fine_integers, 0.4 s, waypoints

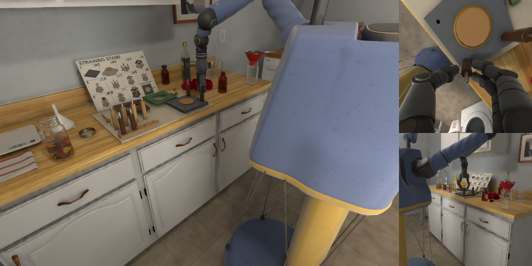R 586 -191 1015, 1 0 -100, 60 -80 0, 25, tips 0 -24 177, 15 23 178, -15 23 178. Base. Camera -36 776 1426, 48 -71 -52, -84 -54 -2
58603,-19073,101519,29781,9954,79,2486,0,-2442,17656,1517,2290,17798,-1517,2298,17766,0,0,0

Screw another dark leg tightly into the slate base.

58534,-19008,101579,29801,9891,59,1563,0,-1942,17656,1517,1790,17798,-1517,1898,17766,4,-3,-1
